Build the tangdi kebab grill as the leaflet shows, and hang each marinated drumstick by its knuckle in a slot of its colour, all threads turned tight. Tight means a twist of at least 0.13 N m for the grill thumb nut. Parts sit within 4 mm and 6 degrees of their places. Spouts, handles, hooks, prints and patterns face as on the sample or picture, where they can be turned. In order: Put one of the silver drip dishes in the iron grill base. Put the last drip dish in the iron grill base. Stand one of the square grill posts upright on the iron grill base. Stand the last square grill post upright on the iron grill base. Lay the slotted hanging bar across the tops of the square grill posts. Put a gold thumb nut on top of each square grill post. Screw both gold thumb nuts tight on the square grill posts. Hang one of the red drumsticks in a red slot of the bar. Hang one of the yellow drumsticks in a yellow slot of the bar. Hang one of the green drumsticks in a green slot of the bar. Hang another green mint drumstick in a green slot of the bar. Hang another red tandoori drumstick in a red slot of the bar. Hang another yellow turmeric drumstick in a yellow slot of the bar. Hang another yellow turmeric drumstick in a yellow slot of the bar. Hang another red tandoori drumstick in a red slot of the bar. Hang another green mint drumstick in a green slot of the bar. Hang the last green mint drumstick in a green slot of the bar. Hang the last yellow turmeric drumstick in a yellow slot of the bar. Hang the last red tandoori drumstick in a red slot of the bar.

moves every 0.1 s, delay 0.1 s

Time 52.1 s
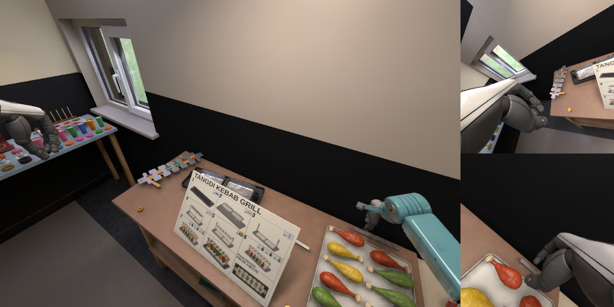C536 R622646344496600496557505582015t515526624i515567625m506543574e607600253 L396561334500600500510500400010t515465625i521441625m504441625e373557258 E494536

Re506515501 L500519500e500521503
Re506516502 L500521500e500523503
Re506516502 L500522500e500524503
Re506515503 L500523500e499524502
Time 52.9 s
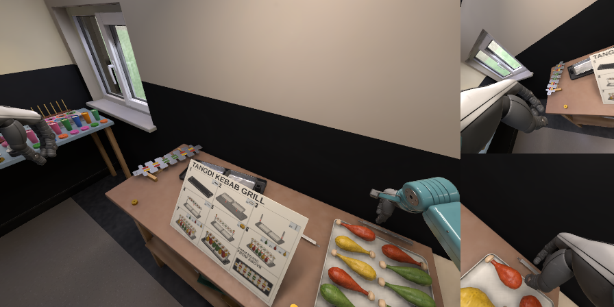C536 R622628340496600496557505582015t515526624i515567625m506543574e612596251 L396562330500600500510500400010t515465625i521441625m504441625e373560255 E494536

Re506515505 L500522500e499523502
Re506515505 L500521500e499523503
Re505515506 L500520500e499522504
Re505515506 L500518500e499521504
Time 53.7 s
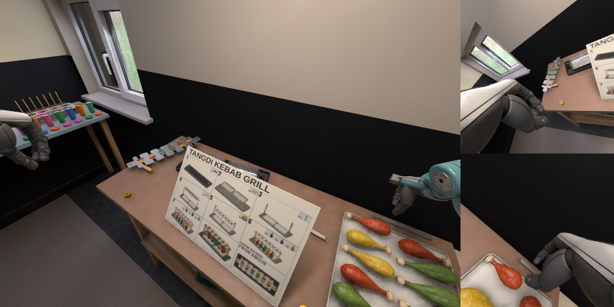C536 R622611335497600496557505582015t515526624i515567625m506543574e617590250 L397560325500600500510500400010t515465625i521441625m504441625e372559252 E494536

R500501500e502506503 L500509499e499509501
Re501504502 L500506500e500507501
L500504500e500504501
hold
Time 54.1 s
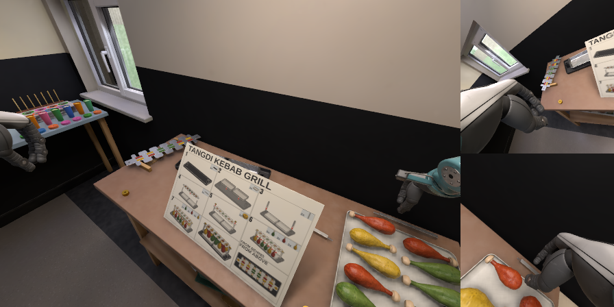C536 R623608334496600496557506582015t515526624i515567625m506543574e618588250 L397560324500600500510500400010t515465625i521441625m504441625e372559252 E494536

hold
hold
hold
R507511505501500499500
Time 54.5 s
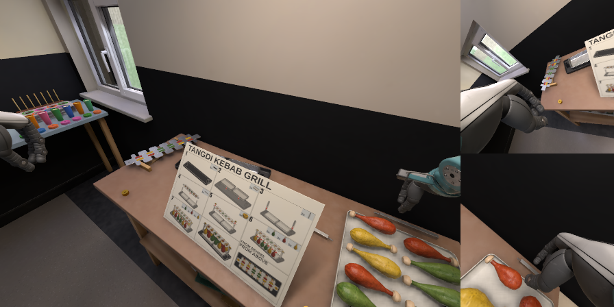C536 R623608334496600496557506582015t515526624i515567625m506543574e618588250 L397560324500600500510500400010t515465625i521441625m504441625e372559252 E494536

R516521510501499499500
R524531516502498499500
R527535519503498498500
R524532516503498498500
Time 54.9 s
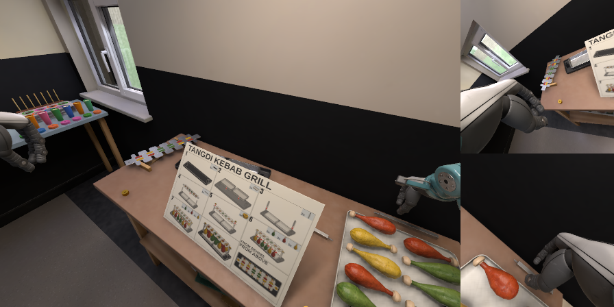C536 R631619340498600498556503583015t515526624i515567625m506543574e616590251 L397560324500600500510500400010t515465625i521441625m504441625e372559252 E494536

R519523512502499498500
R511512507
hold
hold
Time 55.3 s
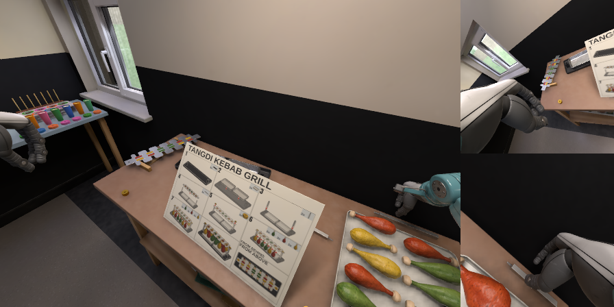C536 R637625344500600500555500584015t515526624i515567625m506543574e615590252 L397560324500600500510500400010t515465625i521441625m504441625e372559252 E494536

hold
hold
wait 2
R500508500
R500516500
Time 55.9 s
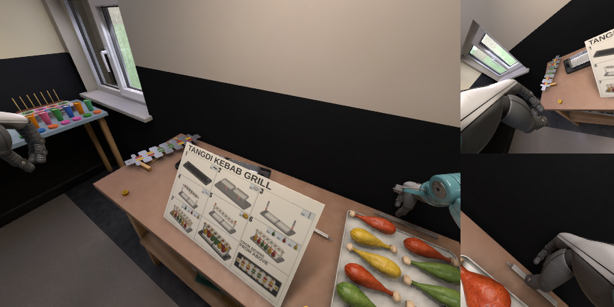C536 R637625344500600500555500584015t515526624i515567625m506543574e615591252 L397560324500600500510500400010t515465625i521441625m504441625e372559252 E494536

R500522501
R500522501
R501520501
R500517500
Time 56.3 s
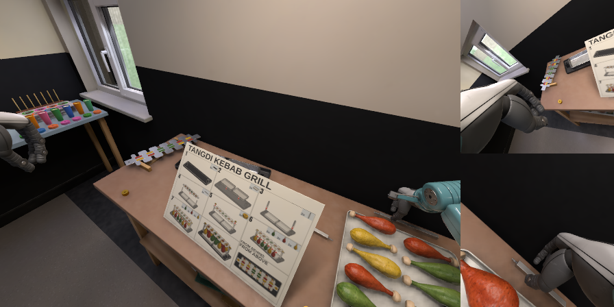C536 R637634344500600500555500584015t515526624i515567625m506543574e613593252 L397560324500600500510500400010t515465625i521441625m504441625e372559252 E494536

R500510500
R500504500
hold
Rt500502500i500499500
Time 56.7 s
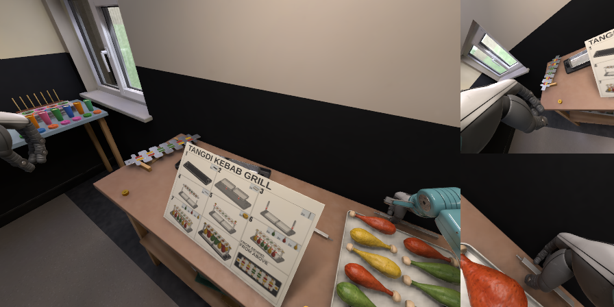C536 R637637344500600500555500584014t515526624i515567625m506543574e612594252 L397560324500600500510500400010t515465625i521441625m504441625e372559252 E494536

Rt500504500i500496500
Rt500504500
Rt500504500i500496500
Rt500503500i500496500
Rt500503500i501496500
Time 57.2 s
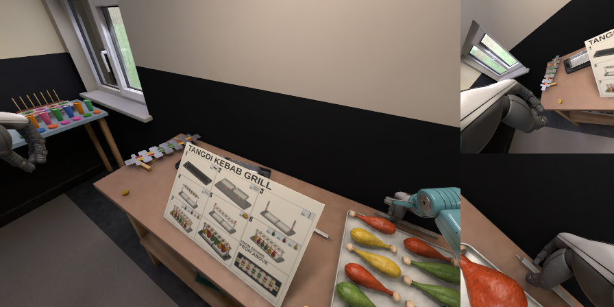C536 R637637344500600500555500584008t515531624i515564625m506543574e612594252 L397560324500600500510500400010t515465625i521441625m504441625e372559252 E494536

Rt500503500i501495500
Rt500503500i501495500
Rt500503500i500495500
Rt500503500i500495500
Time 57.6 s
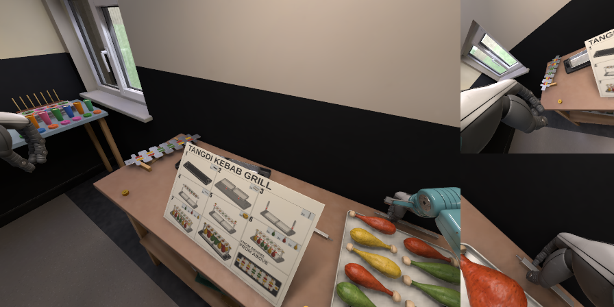C536 R637637344500600500555500584003t515534624i516560626m506543574e612594252 L397560324500600500510500400010t515465625i521441625m504441625e372559252 E494536

Rt500501500
Rt500505498i501493497m500500499
Rt501512496i502487495m500500497
Rt502518493i503483492
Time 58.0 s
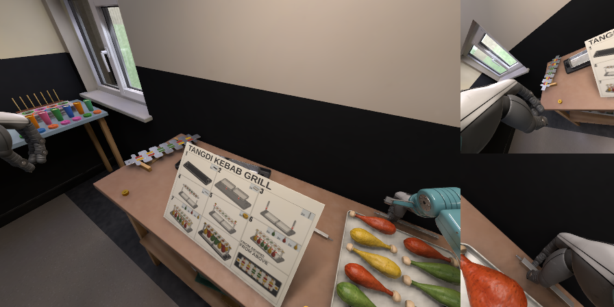C536 R637637344500600500555500584001t515534624i516557625m506544573e612594252 L397560324500600500510500400010t515465625i521441625m504441625e372559252 E494536

R500499500i503484494m500500497
R500489500m500500497
R501478500m500500497
R501472500i503483493m500500497
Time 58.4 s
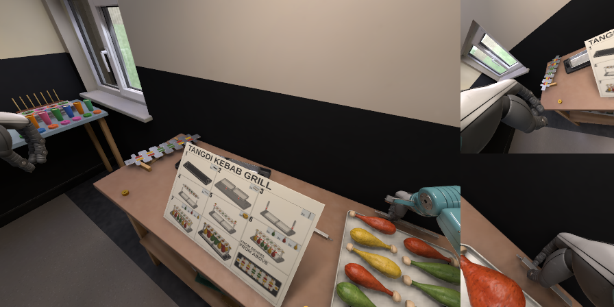C536 R637633344500600500555500584000t516536623i517557625m506544569e613593252 L397560324500600500510500400010t515465625i521441625m504441625e372559252 E494536

R500474500t501516495m500500497
R500484501
Rm500500497
R500499500
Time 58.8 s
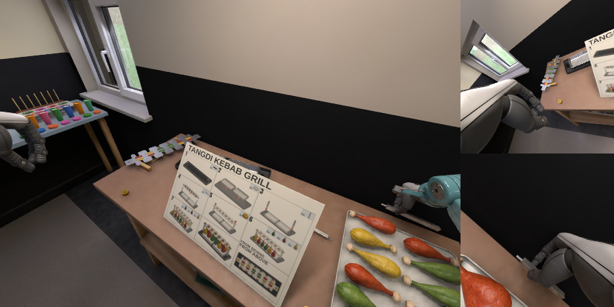C536 R637626344500600500555500584000t514536624i518557625m506544566e615591252 L397560324500600500510500400010t515465625i521441625m504441625e372559252 E494536

hold
Rt504516494m500501498
hold
hold
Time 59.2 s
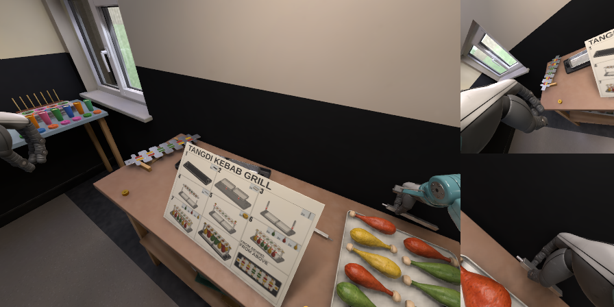C536 R637626344500600500555500584000t515536624i518557625m506545563e615591252 L397560324500600500510500400010t515465625i521441625m504441625e372559252 E494536

Re506494498
Re515483495
Re521473494
R500500500e522469495
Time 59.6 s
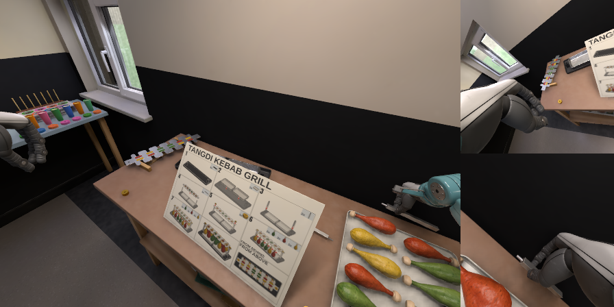C536 R637626344500600500555500584000t515536624i518557625m506545563e620585251 L397560324500600500510500400010t515465625i521441625m504441625e372559252 E494536

Re520468498
Re517468499
Re514469501
Rt505516494e511471503
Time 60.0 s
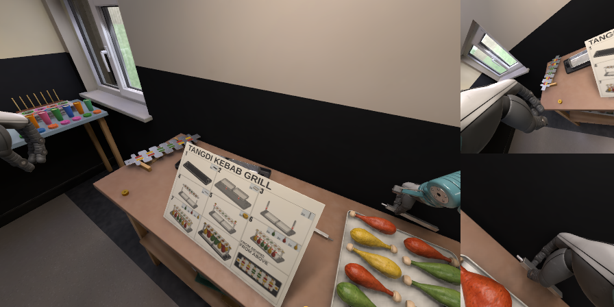C536 R637626344500600500555500584000t515536624i518557625m506545563e627572250 L397560324500600500510500400010t515465625i521441625m504441625e372559252 E494536

R500499500e508474503
Re505483502
hold
hold
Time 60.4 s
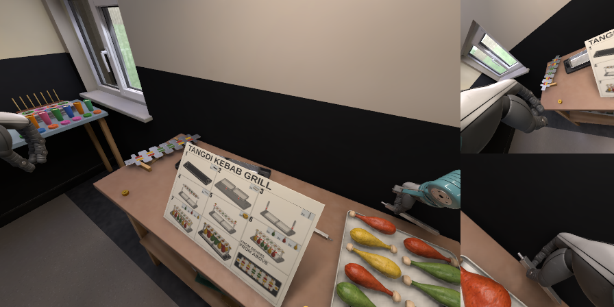C536 R637626344500600500555500584000t517536624i518557625m506545563e629564251 L397560324500600500510500400010t515465625i521441625m504441625e372559252 E494536

hold
hold
R490496504502501504500
R478493509504501508500
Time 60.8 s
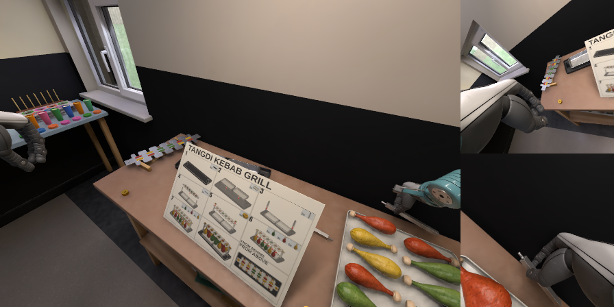C536 R635625345498600501555501583000t517536624i518557625m506545563e629565251 L397560324500600500510500400010t515465625i521441625m504441625e372559252 E494536

R465489514506501512500
R457487517508501515500
R454485519509501517500
R453485519509501518500
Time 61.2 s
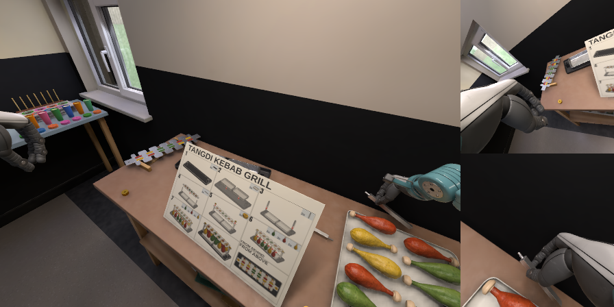C536 R618620352478597511556503583000t517536624i518557625m506545563e628568253 L397560324500600500510500400010t515465625i521441625m504441625e372559252 E494536

R453485519508501518500
R452486519508501518500
R452486519509501517500
R453487519509501517500
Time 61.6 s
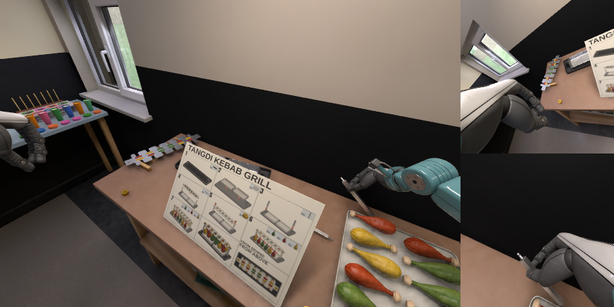C536 R597614360454586523556508582000t517536624i518557625m506545563e623576257 L397560324500600500510500400010t515465625i521441625m504441625e372559252 E494536

R453487519509501517500e484519511
R452487519509501518500
R452487519508501518500
R452487519508501517500
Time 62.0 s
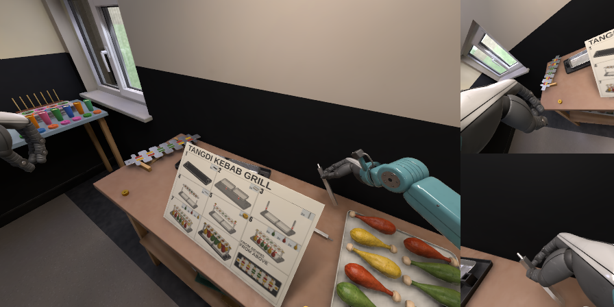C536 R576608368435568533555512583000t517536624i518557625m506545563e615585262 L397560324500600500510500400010t515465625i521441625m504441625e372559252 E494536

R452487519509501517500
R452488519509501517500
R452487519509501518500
R451487519508501518500
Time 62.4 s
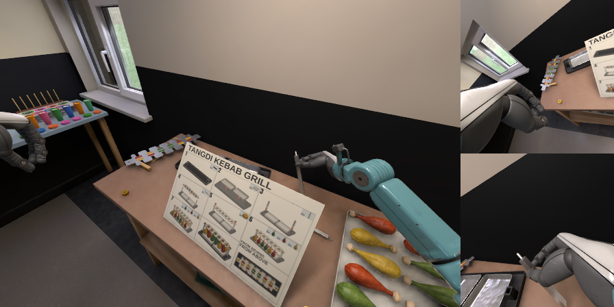C536 R556602377421545542553515584000t517536624i518557625m506545563e602595268 L397560324500600500510500400010t515465625i521441625m504441625e372559252 E494536

R452488519508502517500
R454489518508502516500
R462491515507501513500
R473493511505500510500
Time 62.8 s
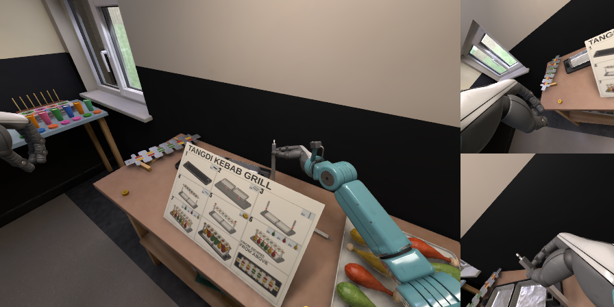C536 R537596384414522547550517585000t517536624i518557625m506545563e586601274 L397560324500600500510500400010t515465625i521441625m504441625e372559252 E494536

R486497505
hold
R500499500
hold
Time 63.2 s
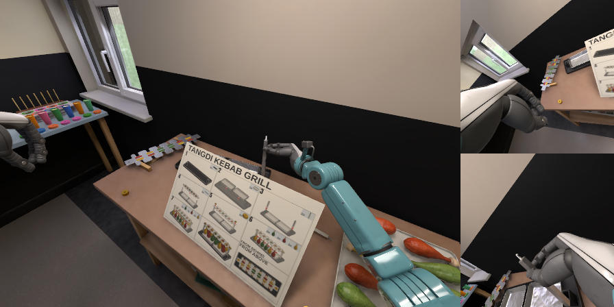C536 R533595386413517547549518585000t517536624i518557625m506545563e583602275 L397560324500600500510500400010t515465625i521441625m504441625e372559252 E494536

hold
hold
hold
R500501500504500501500
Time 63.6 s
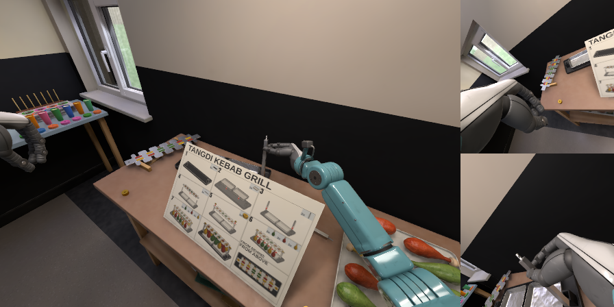C536 R533595386413517547550518585000t517536624i518557625m506545563e583602275 L397560324500600500510500400010t515465625i521441625m504441625e372559252 E494536

R500503500507499501500
R500504500509499500500
R501504501509499500500
R501503501509499500500
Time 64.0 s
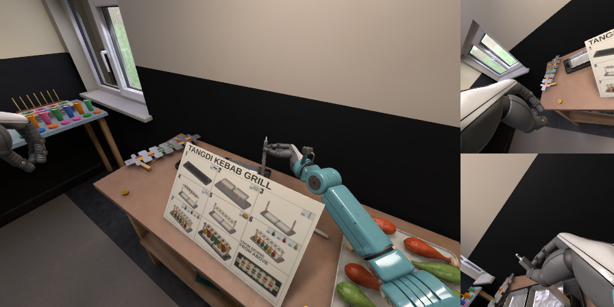C536 R533596386413510547548507587000t517536624i518557625m506545563e584602274 L397560324500600500510500400010t515465625i521441625m504441625e372559252 E494536

R501503501507499500500
R500501500504499500500
hold
hold
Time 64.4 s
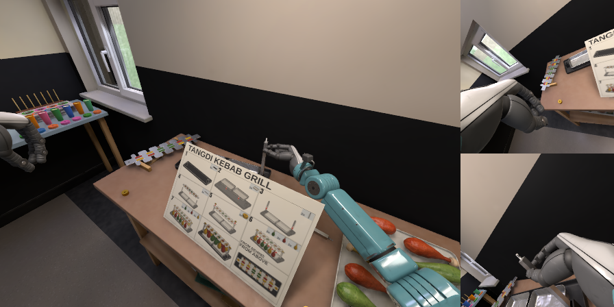C536 R533596386412508547547502588000t517536624i518557625m506545563e586601274 L397560324500600500510500400010t515465625i521441625m504441625e372559252 E494536

R500500500
hold
hold
hold
R500500500
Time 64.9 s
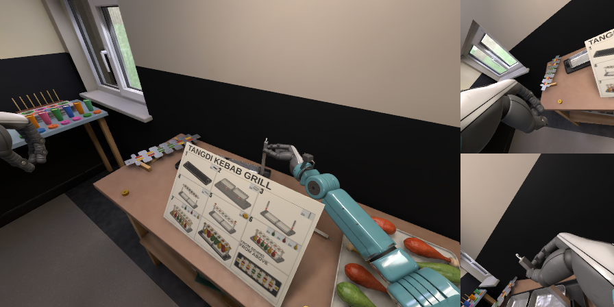C536 R533597386412508547547502588000t517536624i518557625m506545563e587601274 L397560324500600500510500400010t515465625i521441625m504441625e372559252 E494536

R500502501
R500504501
R500505501
R500505500
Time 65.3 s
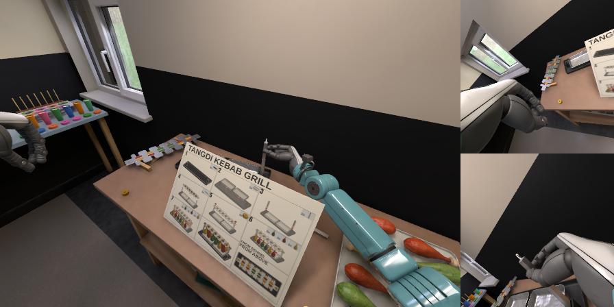C536 R533598387412508547547502588000t517536624i518557625m506545563e587600274 L397560324500600500510500400010t515465625i521441625m504441625e372559252 E494536

R500505500
R500506500
R500504500
R500502500
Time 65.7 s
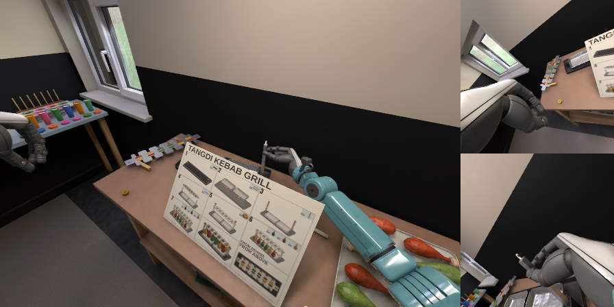C536 R533600387412508547547502588000t517536624i518557625m506545563e587600274 L397560324500600500510500400010t515465625i521441625m504441625e372559252 E494536

hold
hold
R500506500501500500500
R500513499
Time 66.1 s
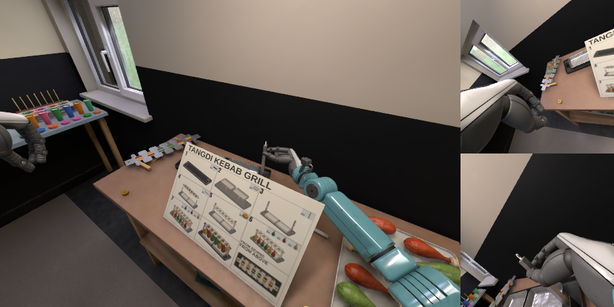C536 R533601387412508547547502588000t517536624i518557625m506545563e587600275 L397560324500600500510500400010t515465625i521441625m504441625e372559252 E494536

R500516499501500500500
R500516499
R500513499
R500510500t503512496i501487495
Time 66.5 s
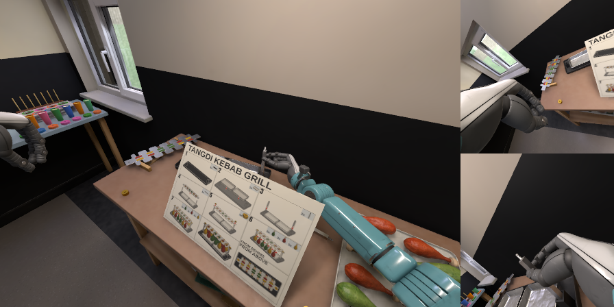C536 R533607386412507547547501588000t517536624i518557625m506545563e589599275 L397560324500600500510500400010t515465625i521441625m504441625e372559252 E494536

R501505500t501504499i500496499
Rt500499500i500501500
Rt500499500i500501500
Rt500498500i500502500
Rt500498500i500502500
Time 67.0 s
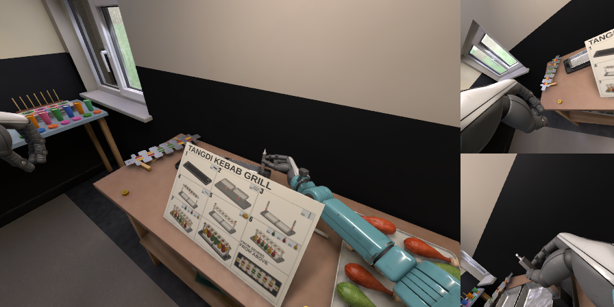C536 R534609386412507547547501588003t517534624i518559626m506545563e589598275 L397560324500600500510500400010t515465625i521441625m504441625e372559252 E494536

Rt500494500i500506500m500500502
Rt499492500i499509500m500499505
Ri498507500m500500506
Rt499496500m500500506
